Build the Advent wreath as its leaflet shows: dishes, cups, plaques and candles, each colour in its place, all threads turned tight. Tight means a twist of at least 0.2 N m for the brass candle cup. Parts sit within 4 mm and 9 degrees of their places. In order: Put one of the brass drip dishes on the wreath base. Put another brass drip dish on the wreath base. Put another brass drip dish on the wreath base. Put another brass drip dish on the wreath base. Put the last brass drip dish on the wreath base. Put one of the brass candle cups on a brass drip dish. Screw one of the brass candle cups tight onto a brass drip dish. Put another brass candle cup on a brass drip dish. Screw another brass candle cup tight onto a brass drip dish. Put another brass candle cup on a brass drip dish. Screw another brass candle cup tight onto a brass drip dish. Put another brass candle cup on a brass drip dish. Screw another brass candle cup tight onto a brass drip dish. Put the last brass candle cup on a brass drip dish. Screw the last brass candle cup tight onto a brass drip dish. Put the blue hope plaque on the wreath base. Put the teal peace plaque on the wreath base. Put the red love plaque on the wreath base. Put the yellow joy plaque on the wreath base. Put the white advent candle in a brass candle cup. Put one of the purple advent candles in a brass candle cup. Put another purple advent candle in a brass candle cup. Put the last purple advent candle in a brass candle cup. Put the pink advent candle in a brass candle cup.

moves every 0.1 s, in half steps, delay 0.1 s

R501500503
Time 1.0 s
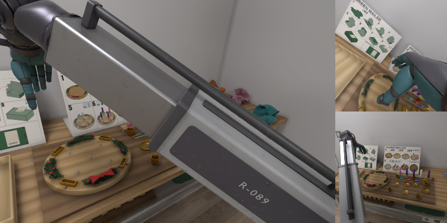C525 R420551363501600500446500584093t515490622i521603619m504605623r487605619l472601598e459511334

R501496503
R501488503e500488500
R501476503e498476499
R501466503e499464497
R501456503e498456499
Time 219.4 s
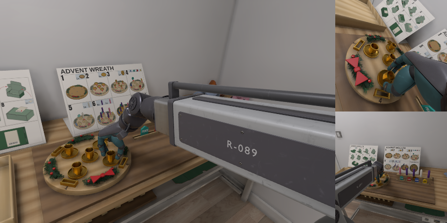C525 R463607380501600500405501531034t515523622i524572623m506572623r492531578l482532570e504550353

R502498504499394502500
R501500503497394501500
R500500504498392499500
R500500504498392499500
R500500504498394499500
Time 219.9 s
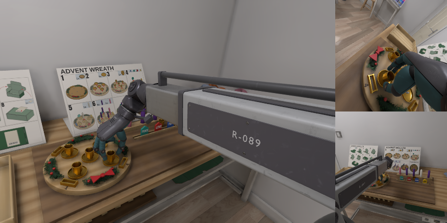C525 R463607380500600501422501437034t515523622i524572623m506572623r492531578l482532570e497551378

R500500504498394499500
R501500503497394498500
R499498502498406496500
R500498504499446497500
R501498503
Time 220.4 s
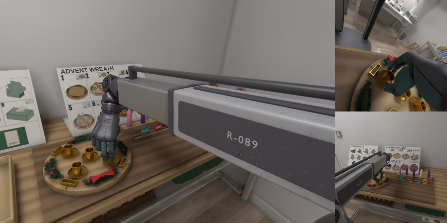C525 R462607380500600500501500400034t515523622i524572623m506572623r492531578l482532570e475551389

hold
R502500501498500499500
hold
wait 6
Rt500504500i500496500m500497500
R501498503t500505500i500495500m500495500
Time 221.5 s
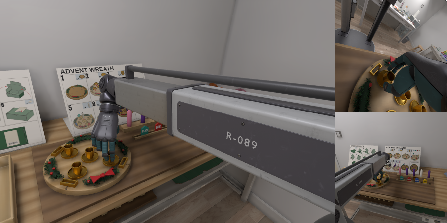C525 R463607380500600500504500400034t515523622i524572623m506572623r492531578l482532570e473552390

Rt500505500i500495500m500495500
R502500501500506500500t500504500i500495500m500495500
R502500501500544500500t500504500i500499500m500500499
R502500501500584500500t500501500i499498500m500498500
R502500501499604502500t501505498i499497499m500495498r500500498l501500499
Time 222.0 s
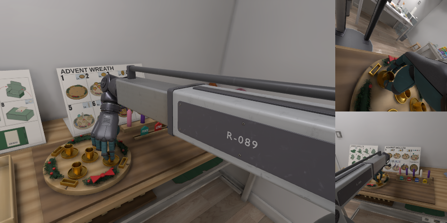C525 R463607380501600500491500400025t515528622i524567623m507569623r492531578l482532570e476551390

R502500501501608503500t502509497i499494499m499492498r500499496l501499496
R502500501501610503500t502511496i499493498m499492497l502499496
R502500501499608502500r500499496l502499496
R500500500499608502500i499492499m500493498r500499496l502500496
R500498500501608503500r500499496l501499496
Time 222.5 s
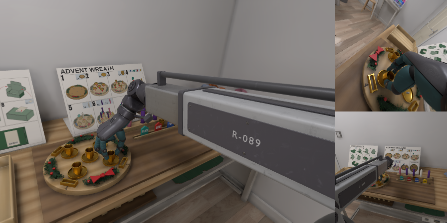C525 R463607380501600500412501453022t515530621i524567623m506567623r492530575l483531566e498551377

R500498500502610501500t500511497r500499496l501499496
R500500500502608501500r500499496l501499496
R500500500502600501500r500499496
R500500500502594501500t501511497i498494498r500499496l500500498
R500500500502590501500r500499496
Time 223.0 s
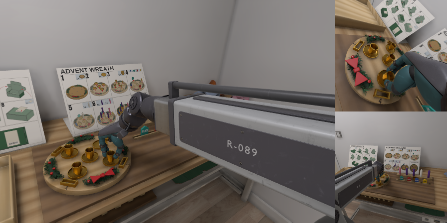C525 R462607380501600499412501548022t514529621i525566623m506567623r492529569l484530560e503550352

R499500502500590500500
R499500502500592500500i499493499r500500497l500501499
R499500502503600499500
R499500502501604498500
R498500503500608500500r499501498
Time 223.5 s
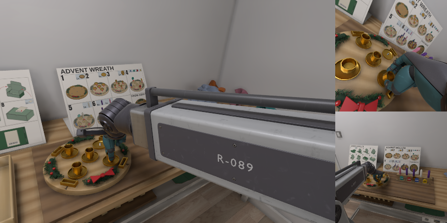C525 R462607380500600499479501598022t514530622i524566623m506567623r492528566l483531557e490550339

R498500503501610498500
R500500504499610497500
R500500504498610499500
R501500503498606499500
R501500503498608499500
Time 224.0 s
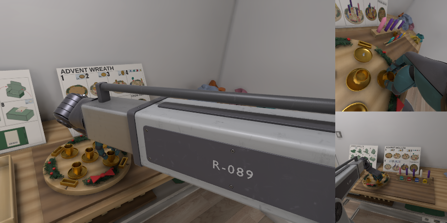C525 R462607380499600500572501570022t514529622i524566623m506567623r492529565l483531557e465551344

R501500503497610498500
R501500503497596498500t503511497r500500498l501500500
R501500503497554498500
R501500503498518499500
hold
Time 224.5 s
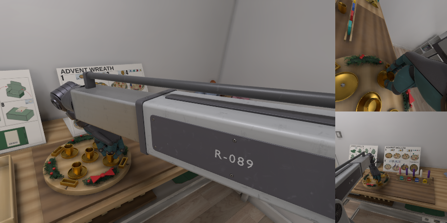C525 R462607380500600500600500494022t514529622i524566623m506567623r492529564l483531556e453551363

hold
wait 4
Rt502507498i499496499m500496499r500500499
R499500502500496500500t500502500i500499500m500499500r500500499
R499500502500492500500t500499500i500501500m500501500r499500500
R501500503500486500500r499500500
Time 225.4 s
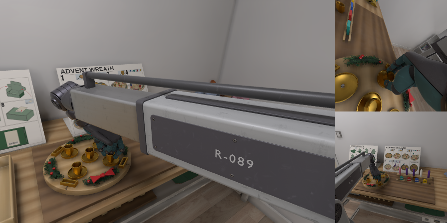C525 R462607380500600500600500495024t515529622i524567623m506568623r492529564l483531556e453552364

R501502503499452502500t500499500i500501500m500501500r500500499
R500502500500414500500t500499500r500500499
R501500498502396501500t500496500i500504500m500503500
R500498500502392501500t500495500i500505500m500505499r500500503l500499504
R502498501503394499500m500504499r500499506l500500509
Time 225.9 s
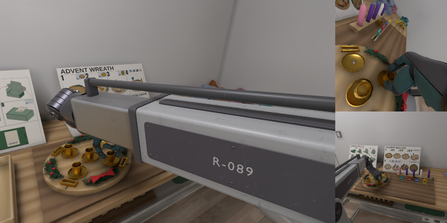C525 R462607380500600499583501556030t514526622i524570623m506571624r492528565l483531556e459551350

R503500499503394499500m500501500r499502509l500500507
R503500499502394501500i499500500m500499500r499501506l499502509
R503500499501394503500r500501504
R504500500501394503500r500501503l500501505
R504500500502396501500r500501502l500501502
